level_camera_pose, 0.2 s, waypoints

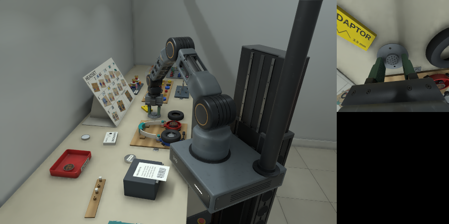R -64 599 1216, 0 100 -1, 99 0 -12, 42. Base. Camera 621, 1 44 90, 100 -3 0
R484650554500600499599500488042 B500500500

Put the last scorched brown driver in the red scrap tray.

R487643551500600500599500488048
